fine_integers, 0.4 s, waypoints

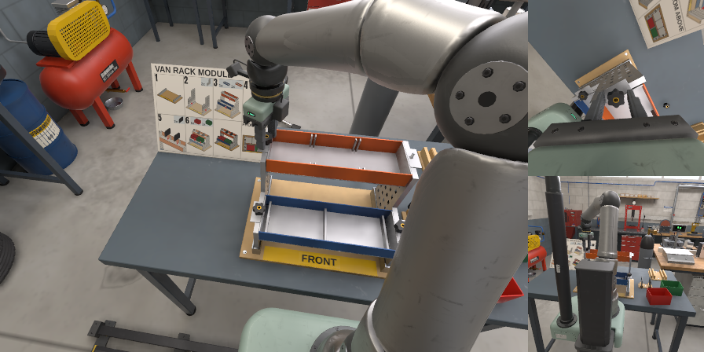R 460 220 258, 0 0 -100, 91 -42 0, 40. Base. Camera 8 161 682, 62 9 -78, 14 -99 0
45989,21953,25774,-26438,-16961,67,3976,0,0,0

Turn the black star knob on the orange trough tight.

46011,21954,25787,-25395,-18491,66,4477,2,16,0
